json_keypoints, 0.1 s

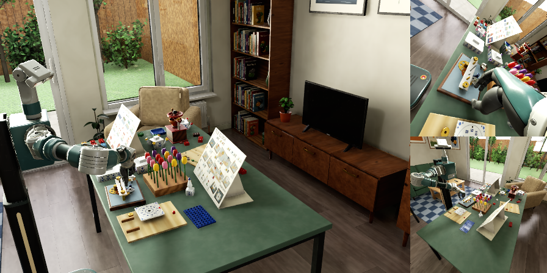R 392 -114 912, -1 1 -100, 18 98 1, 28, tips 15 25 124, 23 68 126, 6 68 125, -10 40 66, -22 39 60. Base. Camera 90 -1713 1787, 39 84 -38, 90 -43 -4
{"arm": {"points": [393.0, -115.2, 1032.4, 387.3, -137.5, 912.2, 396.1, -90.7, 912.5], "thumb": [14.5, 25.4, 124.1], "index": [23.4, 68.0, 125.7], "middle": [6.2, 67.9, 125.1], "ring": [-9.7, 39.8, 65.9], "little": [-21.7, 38.6, 59.6]}, "base": [0.0, 0.0, 0.000]}

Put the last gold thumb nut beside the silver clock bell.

{"arm": {"points": [392.4, -130.6, 1032.0, 390.8, -153.5, 911.9, 391.3, -105.9, 912.2], "thumb": [14.6, 25.3, 124.1], "index": [23.4, 68.1, 125.7], "middle": [6.2, 67.8, 125.1], "little": [-21.4, 39.1, 59.3]}}
